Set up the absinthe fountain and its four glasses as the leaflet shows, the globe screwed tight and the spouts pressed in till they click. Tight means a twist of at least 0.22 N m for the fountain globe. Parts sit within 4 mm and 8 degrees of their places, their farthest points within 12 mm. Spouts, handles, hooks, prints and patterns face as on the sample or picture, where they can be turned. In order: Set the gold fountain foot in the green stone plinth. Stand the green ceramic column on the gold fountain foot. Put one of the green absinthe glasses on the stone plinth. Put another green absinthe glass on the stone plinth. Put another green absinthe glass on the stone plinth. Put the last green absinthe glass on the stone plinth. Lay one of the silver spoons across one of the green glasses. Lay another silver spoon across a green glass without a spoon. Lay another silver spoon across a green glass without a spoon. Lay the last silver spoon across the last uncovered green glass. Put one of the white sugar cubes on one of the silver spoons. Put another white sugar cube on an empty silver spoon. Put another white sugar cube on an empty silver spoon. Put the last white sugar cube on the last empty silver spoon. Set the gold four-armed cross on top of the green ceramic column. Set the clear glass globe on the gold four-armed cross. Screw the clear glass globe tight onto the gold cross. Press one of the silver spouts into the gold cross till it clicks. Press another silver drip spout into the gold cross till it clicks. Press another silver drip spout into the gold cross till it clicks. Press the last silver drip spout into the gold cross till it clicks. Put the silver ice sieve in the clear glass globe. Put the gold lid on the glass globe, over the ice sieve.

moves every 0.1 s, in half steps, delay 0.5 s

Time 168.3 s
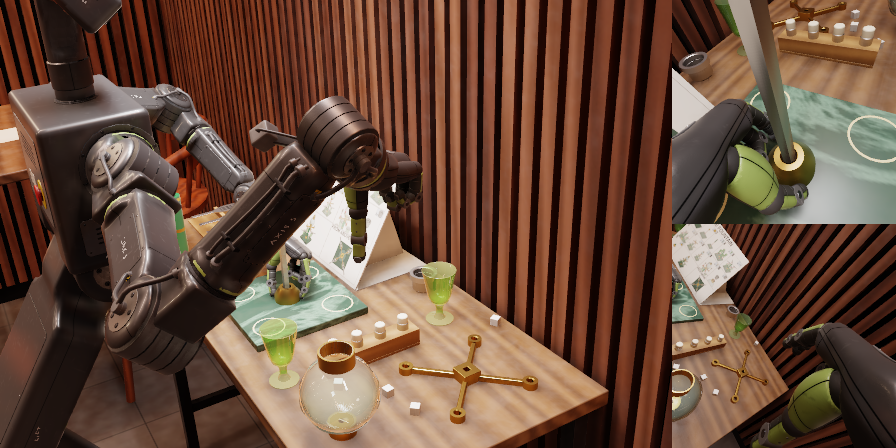C525 R507607469504598521542479588096t515488623i524605624m506606625r490540566l479539560e443614431 L461706604487589456404499527032t516486625i515424625m507455563r490457556l478458550e395623672

L497502500t501487498i501510498
L497506500502500501500t500497500i500502500
Lt500502500i500498500
L497502503500502503500t500503500i500496500
L502492520t500505500i500491500m500500501r500500501l500500501
L509480536t499510499i500485500m500501505r500500503l500501503
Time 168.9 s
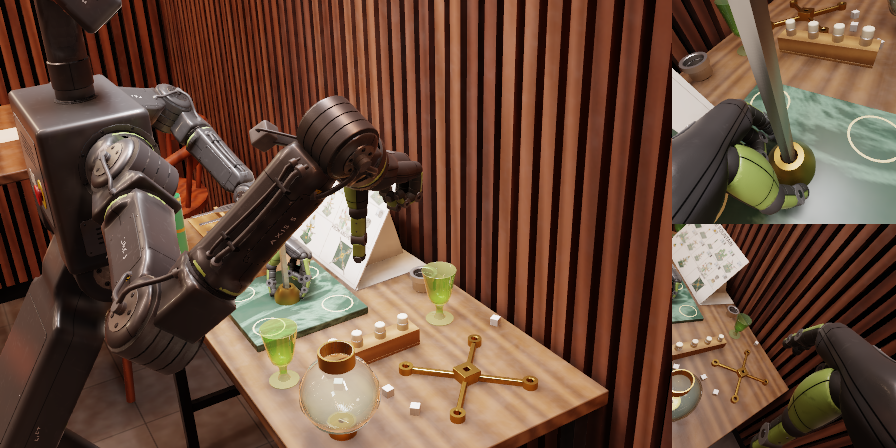C525 R507607469504598521542479588096t515488623i524605624m506606625r490540566l479539560e443614431 L461707604487589456404499527032t517487625i515424625m507455563r490457556l478458550e395623672

L513470544500498500500t499507499i500489500m500502507r500501503l501503504
L511472540t499503500i500495500m500502508r500502507l500501504
L507482526m500500506r500501504l500501502
Li500501500m500499504l500500502
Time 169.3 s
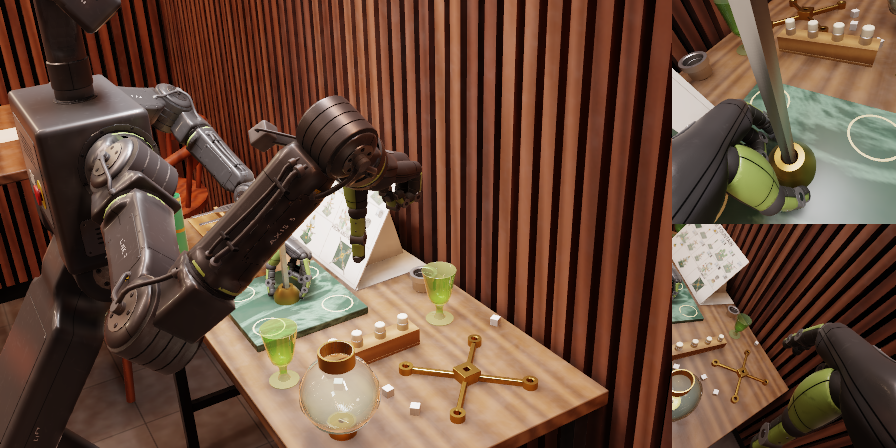C525 R507607468504598521542479588096t515488623i524605624m506606625r490540566l479539560e443614431 L461706605485589456404498527038t517490625i515420625m507455563r490457556l478458551e395622672

Lr500500502
L498498499l501500502
Lr500500502
Lr500500502
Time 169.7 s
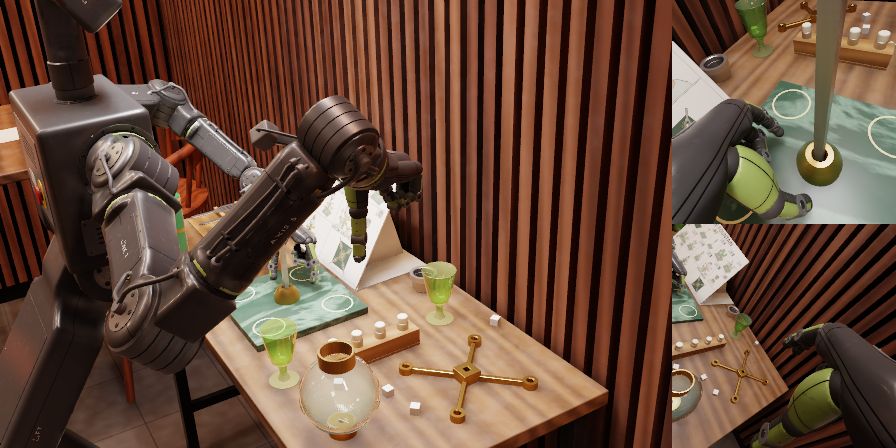C525 R507607469504598521542479588096t515488623i524605624m506606625r490540566l479539560e443614431 L464701613486589456404498527048t516497624i515410625m507457572r490459562l478460555e391621674

Lt499501500i501498501m499500505l500500501
Lt499506500i503492501m498495523
L499498502t500512500i506487500m498477543l500500501
Lt500514498i507487498m501446544
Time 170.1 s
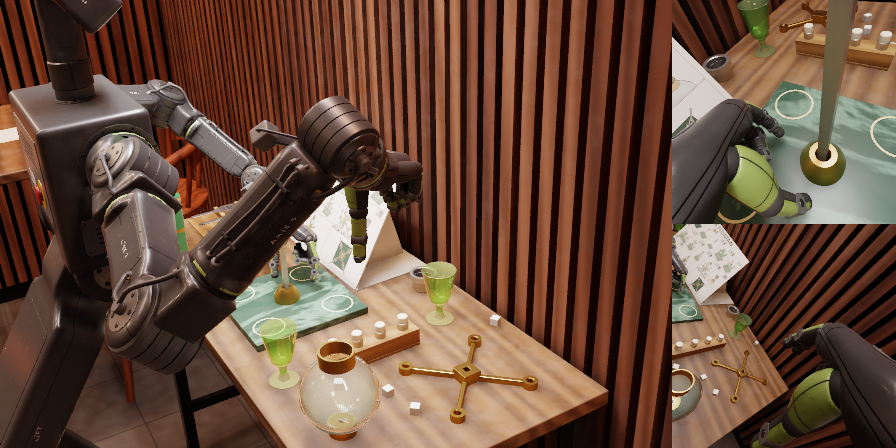C525 R507607469504598521542479588096t515488623i524605624m506606625r490540566l479539560e443614431 L464701613486589456404498527048t516496625i515411625m507456574r490459564l479460557e391621674

Li502493498m504447528l500500501
Li503497499m501459509
Lm500482501
Lm499492500
Lt500501500
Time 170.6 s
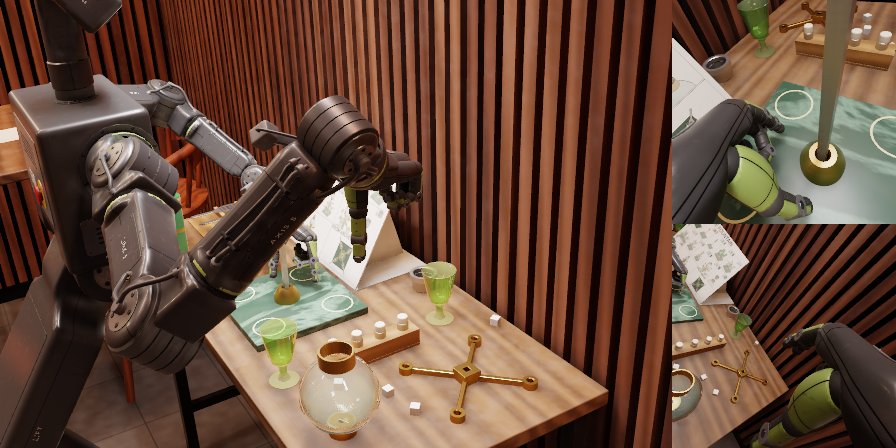C525 R507607469504598521542479588096t515488623i524605624m506606625r490540566l479539560e443614431 L464701613486589456404498527068t515505625i520399626m505446607r490459565l478460558e391621674

hold
hold
hold
hold
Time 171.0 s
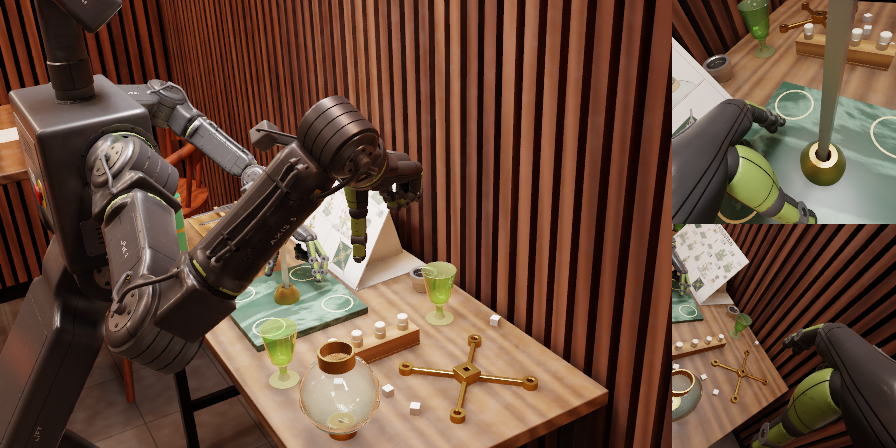C525 R507607469504598521542479588096t515488623i524605624m506606625r490540566l479539560e443614431 L464701613486589456404498527096t515512623i524396625m507395626r490459565l478460559e391621674

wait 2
R487514515500494500500i500498501 L483488512503502500500t500489502i500506501m500506500
R478532534497486500500t500511503i500492502m500494501r500501499l500501499 L464474522504504498500t500483502i500512501m500512500
R464552551496476499500t500503501i500498501m500497500r500501500 L444462537507508498500t500485501m500512500
R455566564496464499500t500517504i499491502m500491501r500500499l500500499 L429452545510512498500t500490500m500512500e427460523
R450576570494454501500t500497499i500503499m500501499r500500501l500500501 L420444551512516495500t500498500i500506499m500505500e411456520
R449580575494448501500 L416442553514520493500t500497500i500502500m500505500e401456514
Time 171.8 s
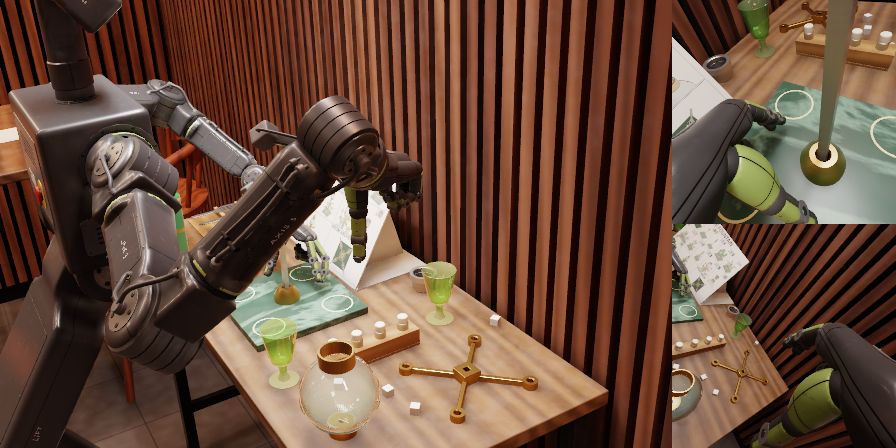C525 R507607469504598521542479589096t515488623i524605624m506606625r490540566l479539560e443614431 L464701613485589457404497527096t515512623i524396625m507394625r490459565l478460559e390620675

R451580576494444498500 L414442554516522493500i500503500m500504500
R452578574493440496500 L416442555516522493500t500496500m500502500
R453574573493440496500e536484506 L415442557518522491500t501475497i499512499m500512498r500500499l501500499
R453572570495440496500 L413442558516524490500t500494500i500501500m500504500r500501500l501500501
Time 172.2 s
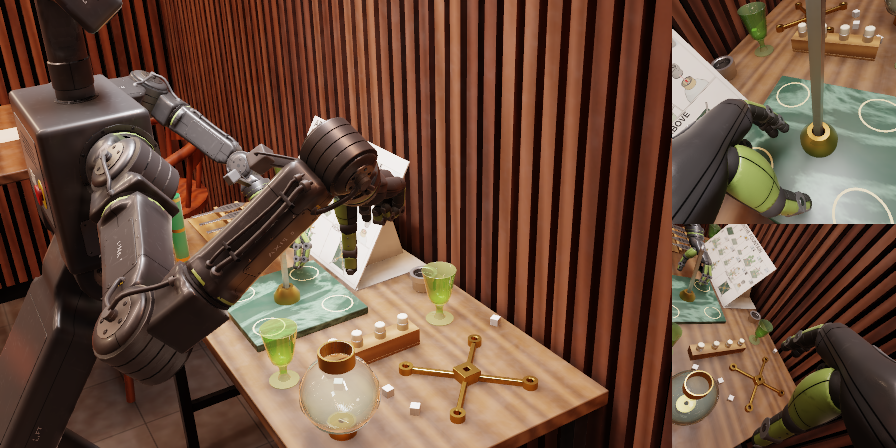C525 R499620480500598518522482596086t515498626i523598626m506600626r490540566l478539559e438617430 L451692621485592463406498533072t515495625i524408626m506409625r490459565l478460559e374612680

R454570569497440495500 L415444560516524490500t502474495i499514499m500514498r500500498l501500499
R453570570495440493500 L414446561514524489500t499514501i500496500m500495501r500500501l500500501
R453572570495440493500 L413450563514522489500r500500501
R453576573495440493500 L411454564513520490500t499519501i501492500m500491501
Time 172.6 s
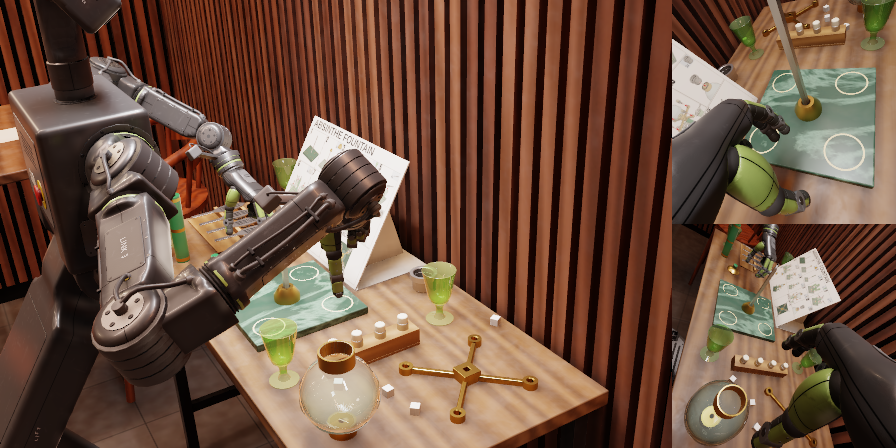C525 R488637496494599511479488597096t515491624i524603625m506603625r490540567l478539560e443616431 L433680634486596477412499547065t515492625i524412626m506412625r490459565l478460559e350605679

R452578574496442492500 L413466563512518492500
R451580576498446493500 L421478559508514494500
R452580572499452494500 L435492548504510495500t500501500
R458578564501460496500e587522599 L454504535503506497500e472508474
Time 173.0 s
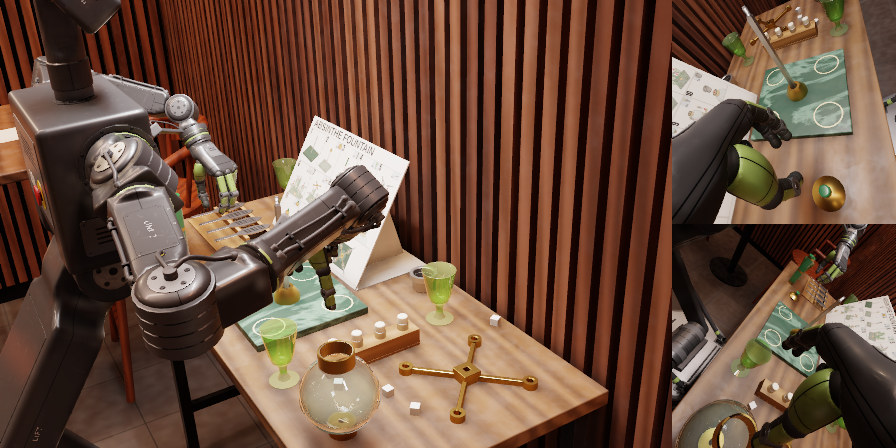C525 R478653511494600504438493578096t515491624i524603625m506604625r490540567l478539560e457606435 L415669647493599491421500561044t516479624i523419626m506420625r490460565l479460559e326601669

R471566548501472496500e558536578 L475506518e487508484
R482550529503484497500 Le495504496
R494526513503492497500 L500496497502500501500
hold
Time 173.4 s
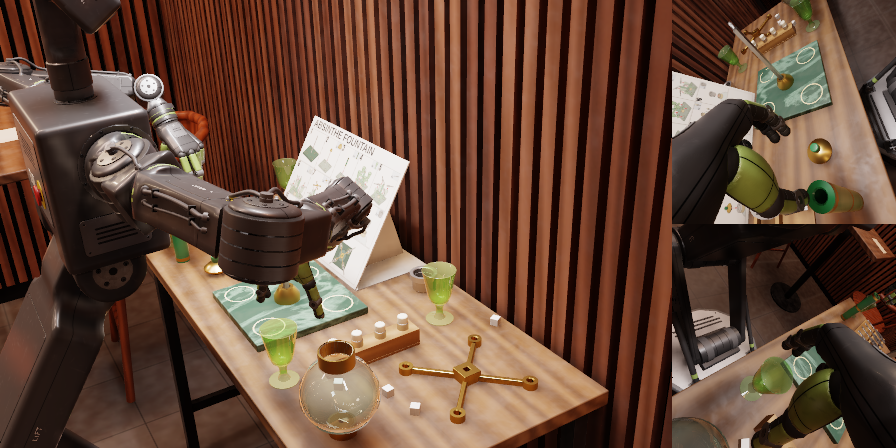C525 R468671527497600500411498545096t515491624i524603625m506604625r490540567l478539560e483595455 L397662660499600499428500570063t515492624i524414625m506414625r490460566l479460559e312601658

hold
hold
hold
hold
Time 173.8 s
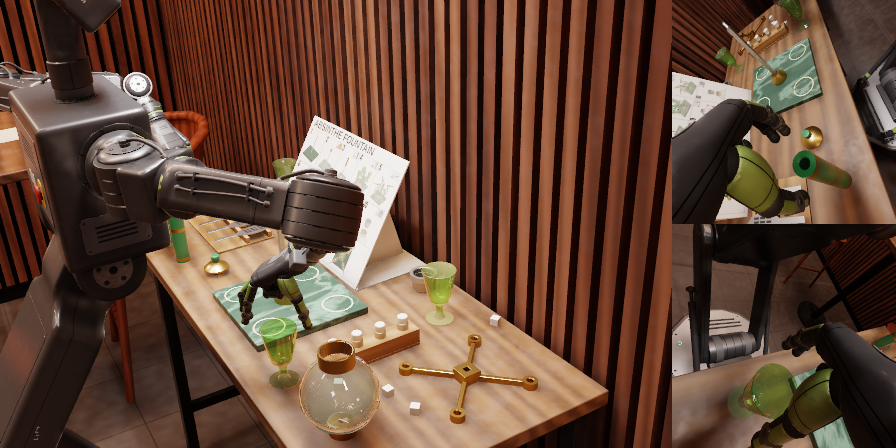C525 R462684536500600500404500527096t515491624i524603625m506604625r490540567l478539560e491601468 L393663663500600499430501571064t515493624i524414625m506414625r490460566l479460559e310602657

R501500498 L503500500
R503500497
R503500497 L501498498
hold
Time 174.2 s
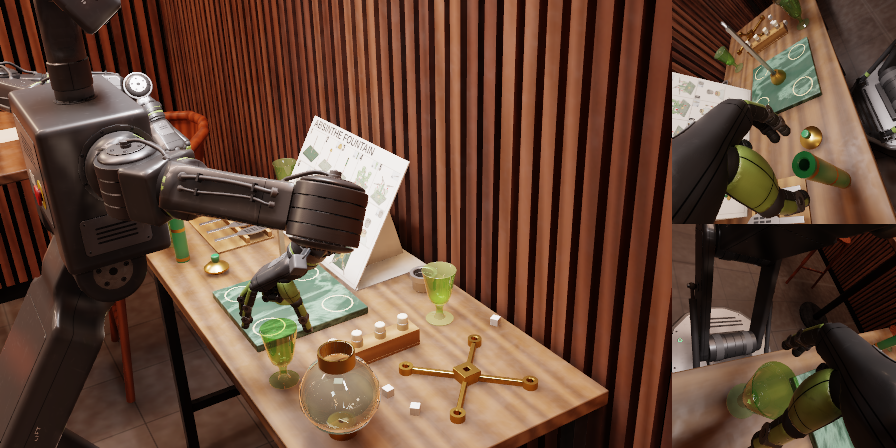C525 R462684536500600500404500527096t515491624i524603625m506604625r490540567l478539560e491601468 L393663663500600500430500571064t515493624i524414625m506414625r490460566l479460559e310602657

L500498497
hold
L500508497t500495500i500505500m500505500
L499524494
L498538493t500495500i500505500m500505500
